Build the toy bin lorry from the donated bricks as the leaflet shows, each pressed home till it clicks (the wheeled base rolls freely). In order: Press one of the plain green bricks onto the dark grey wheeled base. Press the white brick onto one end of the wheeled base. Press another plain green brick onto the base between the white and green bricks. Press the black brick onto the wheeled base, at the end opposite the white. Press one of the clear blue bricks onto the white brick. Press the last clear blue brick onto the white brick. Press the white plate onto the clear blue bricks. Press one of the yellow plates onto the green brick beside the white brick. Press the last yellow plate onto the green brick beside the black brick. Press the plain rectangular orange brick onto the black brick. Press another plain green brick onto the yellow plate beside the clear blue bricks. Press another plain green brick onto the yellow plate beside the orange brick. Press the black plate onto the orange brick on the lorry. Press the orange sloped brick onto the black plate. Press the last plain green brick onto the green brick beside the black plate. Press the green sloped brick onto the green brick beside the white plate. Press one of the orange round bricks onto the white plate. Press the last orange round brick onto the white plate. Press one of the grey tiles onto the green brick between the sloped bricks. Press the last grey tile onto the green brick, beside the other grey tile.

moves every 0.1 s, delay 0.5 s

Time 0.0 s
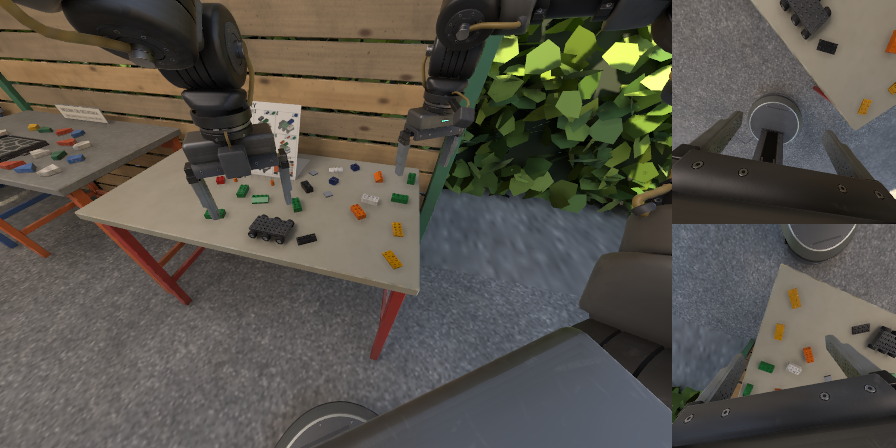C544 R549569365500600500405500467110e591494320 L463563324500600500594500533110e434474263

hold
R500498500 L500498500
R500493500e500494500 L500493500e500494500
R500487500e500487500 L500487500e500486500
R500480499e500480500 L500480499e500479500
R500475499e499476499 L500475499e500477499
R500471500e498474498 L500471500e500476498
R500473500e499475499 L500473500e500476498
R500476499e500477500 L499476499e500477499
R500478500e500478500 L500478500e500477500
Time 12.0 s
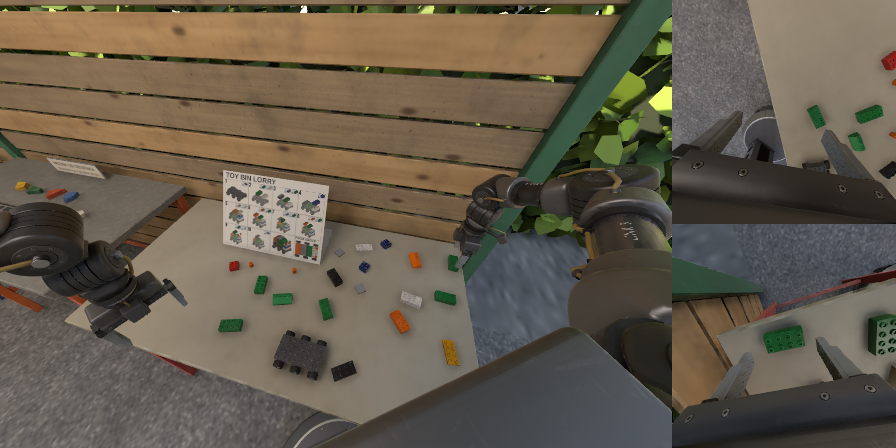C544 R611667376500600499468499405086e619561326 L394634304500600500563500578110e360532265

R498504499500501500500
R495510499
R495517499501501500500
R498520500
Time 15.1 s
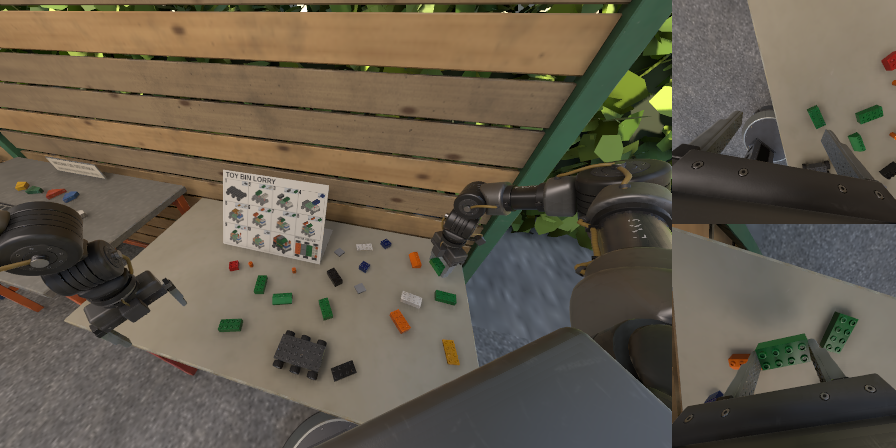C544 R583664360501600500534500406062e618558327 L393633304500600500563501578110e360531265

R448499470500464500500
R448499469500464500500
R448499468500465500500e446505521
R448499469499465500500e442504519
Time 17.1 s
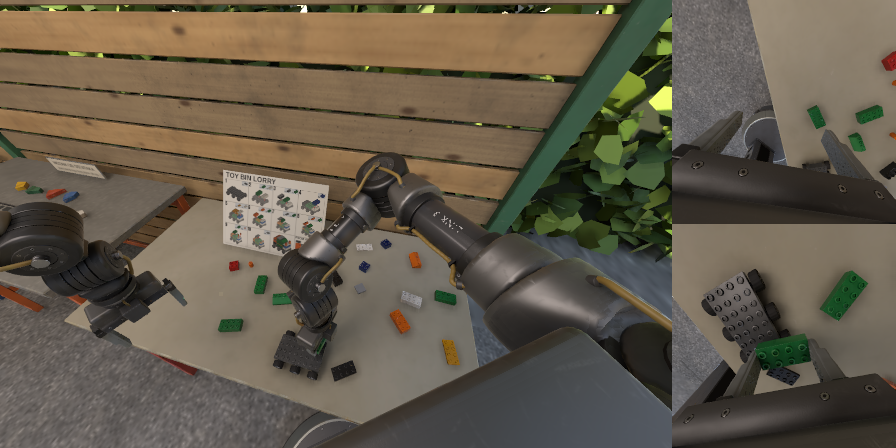C544 R486663302500600500544500590062e522565342 L394634304500600500563501578110e360531265

R500500500
hold
hold
hold
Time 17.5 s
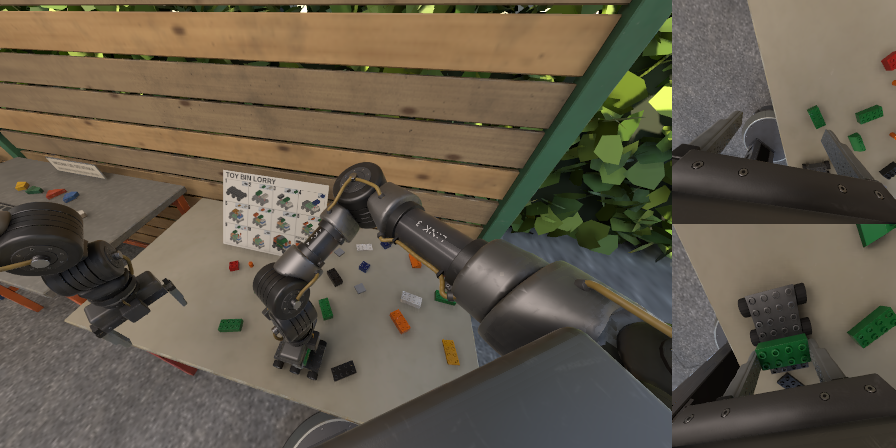C544 R477666297500600500527500596062e512567336 L394634304500600500563500578110e360531265

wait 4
R503501501500499500500
R505502501
R505503501
R502502500
R500503500
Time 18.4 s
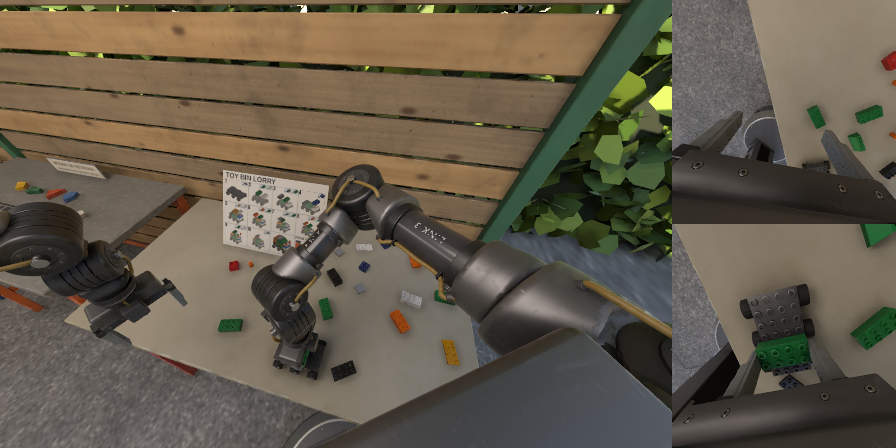C544 R477667297500600500527500596062e512567336 L394634304500600500563501578110e360531265

R500504500
R500504499
R500503498
R500505498
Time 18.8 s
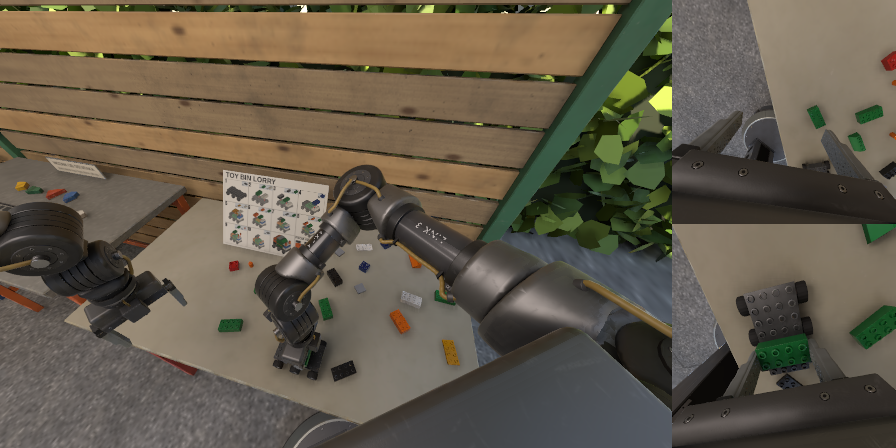C544 R478667297500600500527500596062e513568337 L394634304500600500563501578110e360531265

R500509499
R500512499
R501514499
R502515499
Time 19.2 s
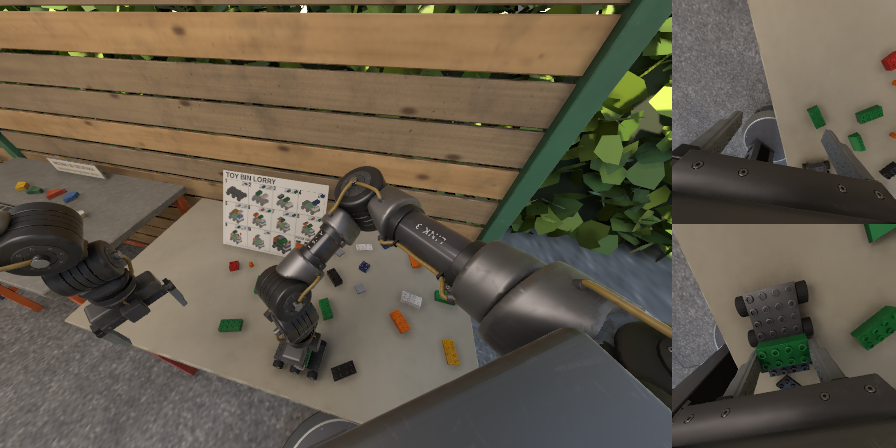C544 R478668297500600500527500596062e513569337 L394634304500600500563500578110e360531265

hold
hold
R501512499
R501510499
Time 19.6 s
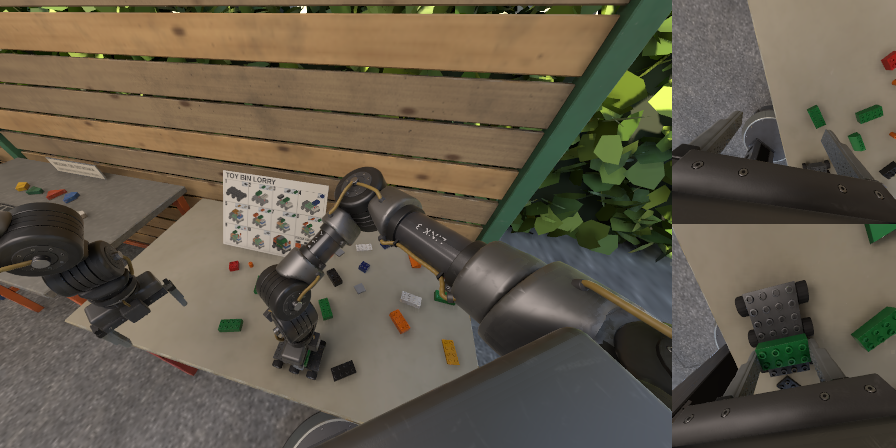C544 R477668298500600499527501596063e513569337 L393634304500600500563500578110e360532266

R501507499
R502505499
R501502499
R501500499
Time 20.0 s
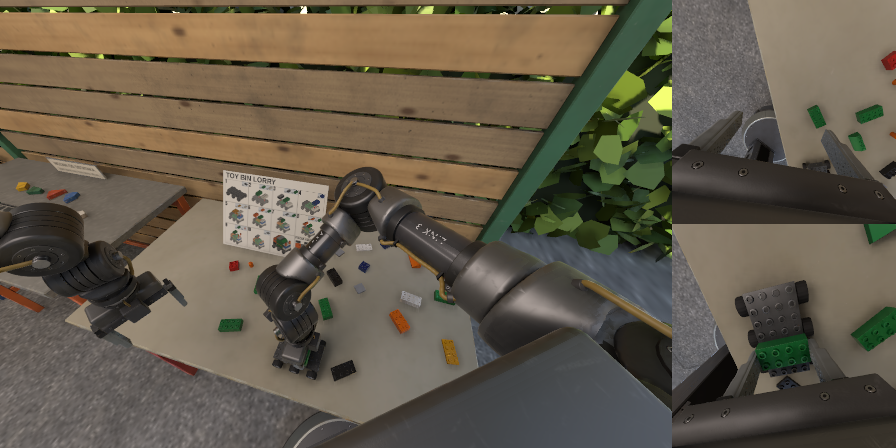C544 R478668298500600500527500596062e513569337 L393634304500600500563500578110e360532266

R501498499
R501496499
R500496500
hold
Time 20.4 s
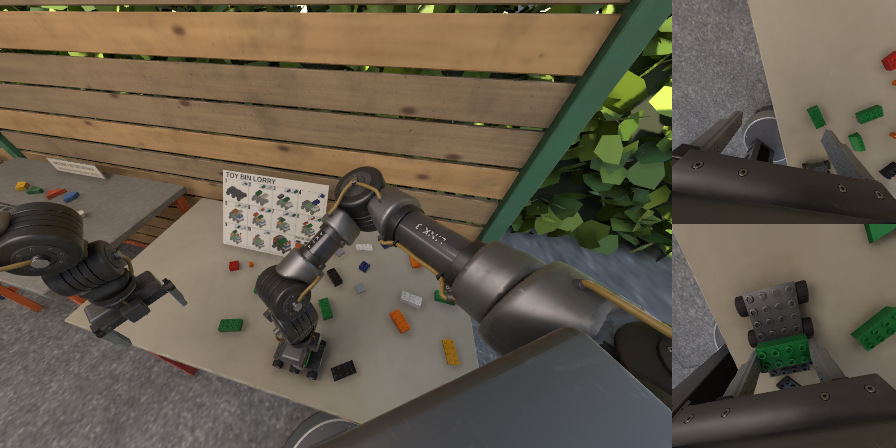C544 R478668297500600500527500596062e513569337 L394634304500600500563501578110e360531265

hold
hold
hold
hold
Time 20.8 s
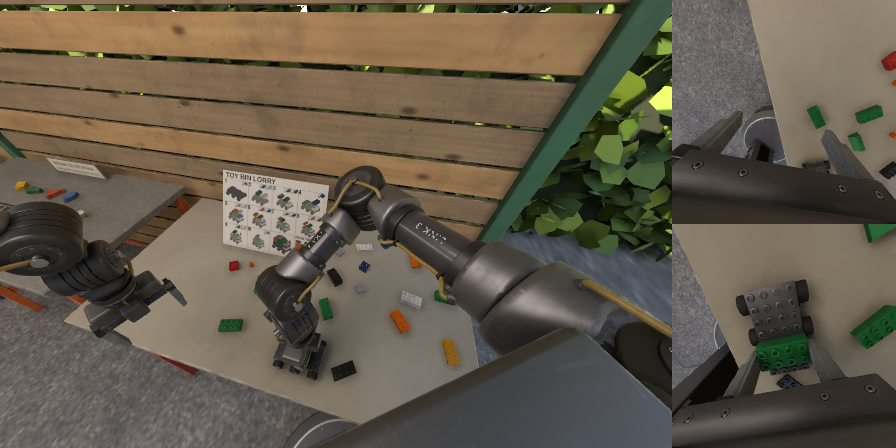C544 R478667297500600500527500596062e513568337 L394633304500600500563501578110e360531265

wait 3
R500501500
R500502500
R500503500
R500504500
R499504499
R499503498
R500505498
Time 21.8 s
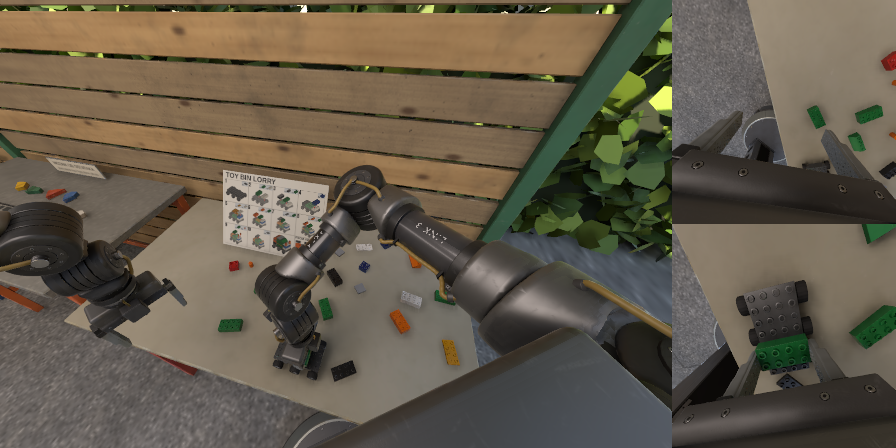C544 R478667297500600500527500596062e513568337 L394634304500600500563501578110e360531265

R501508499
R501510499
R501512500
R501511500
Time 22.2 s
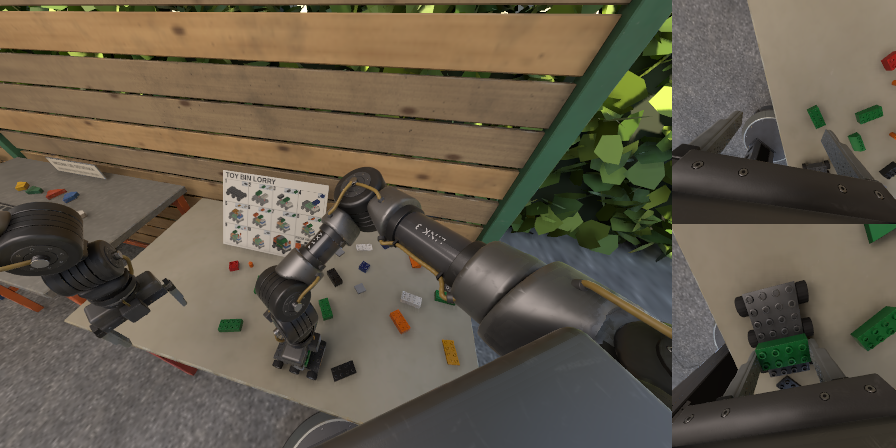C544 R478668297500600500527500596062e513569337 L393634304500600500563501578110e360531265

hold
hold
R501505500
R501501500500500500515
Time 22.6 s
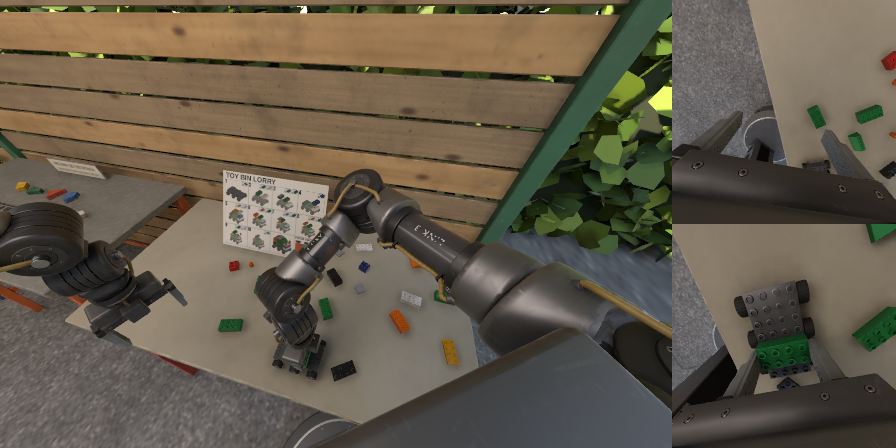C544 R478669298500600501527499596063e513570337 L393634304500600500563500578110e360532266

R501500500
hold
hold
hold
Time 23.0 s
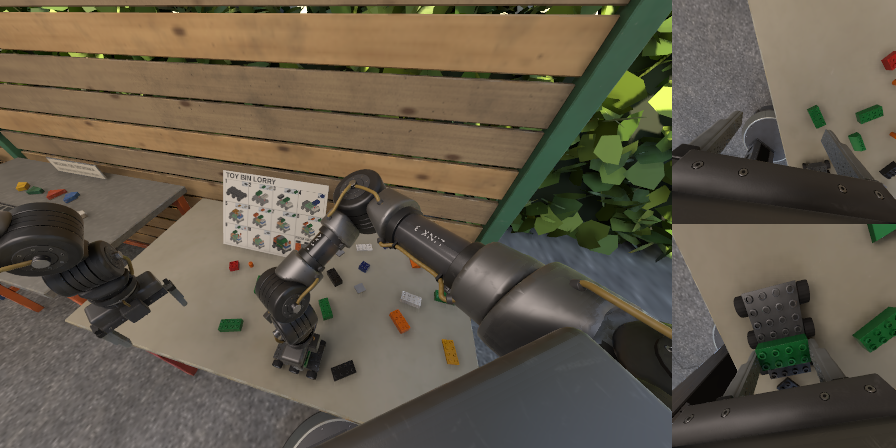C544 R478669298500600500527500596063e513570337 L393634304500600500563500578110e360532266

hold
hold
R500488500e499487502
R503477501500502500500e501479504
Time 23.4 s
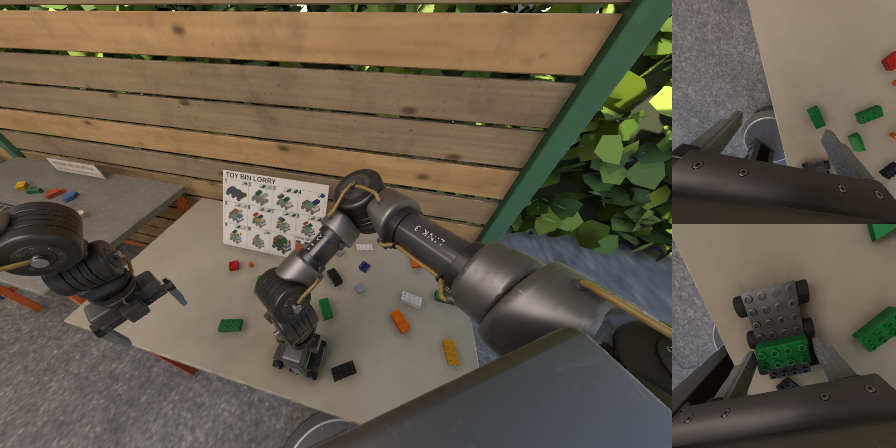C544 R478669297500600500527500596078e513570336 L394633304500600500563501578110e360531265

R518473509500512500500e518477513
R535480517500522500503e536483520
R548490525500530500500
R553499527500531500504
R554503528500532500500
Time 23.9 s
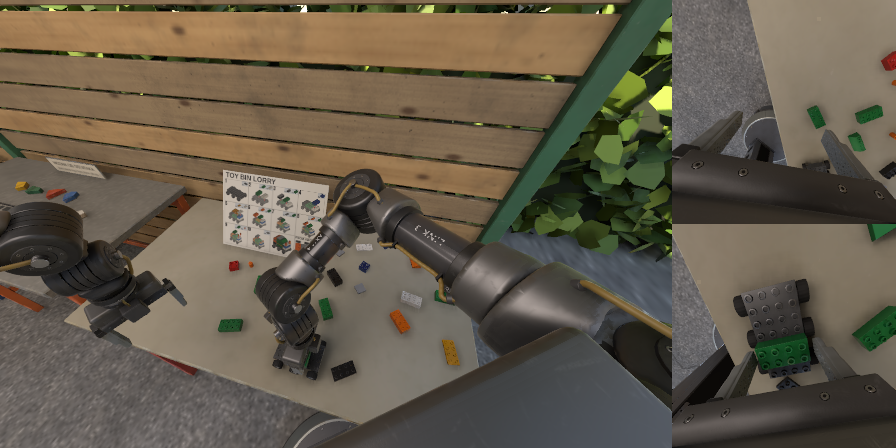C544 R478667297500600500527500596078e513566337 L394634304500600500563501578110e360531265

R554504527500532500500
R553504526500532500500
R554504526500532500503e568497505
R554504527500532500500
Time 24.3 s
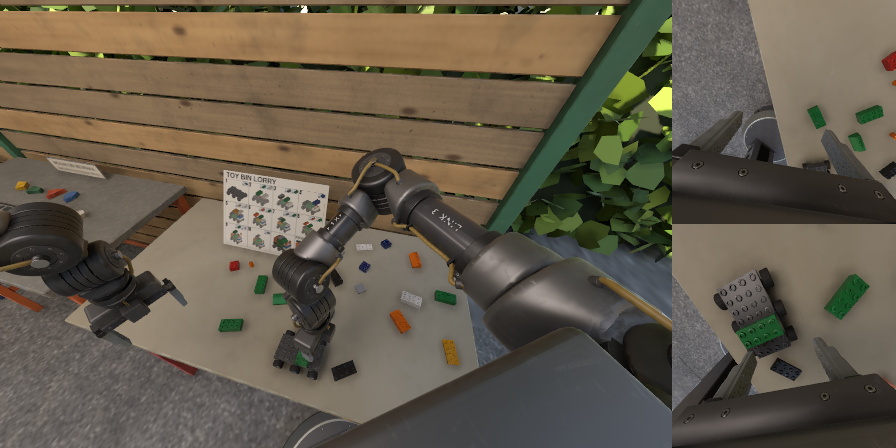C544 R492660304500600501554500584082e530562345 L394634304500600500563500578110e360531265

R553504527500531500500
R553504527500531500500
R553504527500531500500
R554504527500532500500
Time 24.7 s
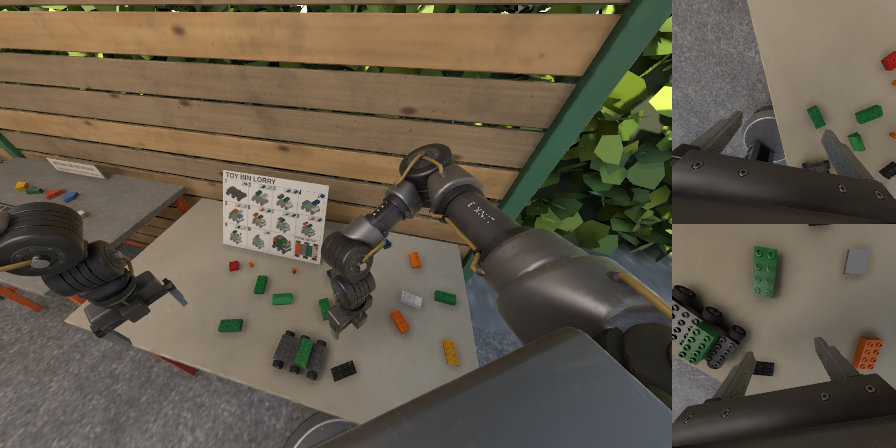C544 R510661313500600500582500558082e550563349 L394634304500600500563500578110e360531265

R553505527500531500500e558494478
R550507526500530499500e550497478
R544509523500527499500e541501479
R532511516500519500500e527504484
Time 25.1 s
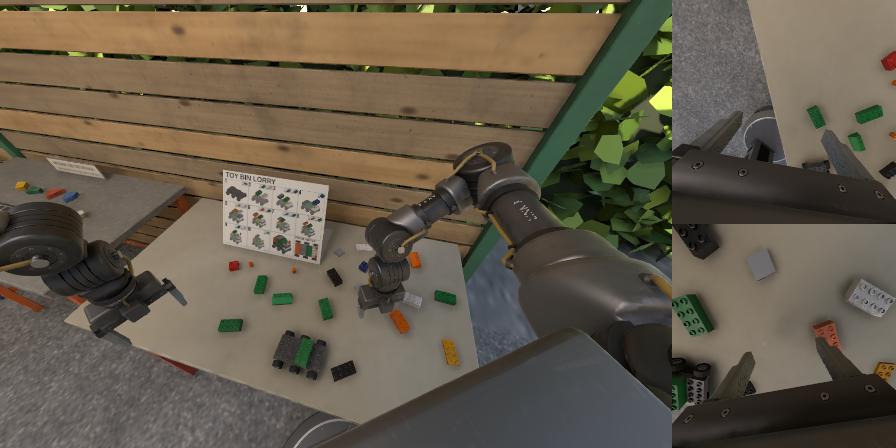C544 R534663325500600500599500513085e585561345 L394633304500600500563500578110e360531265

R519511509500510500500
R507507504
hold
R499500500
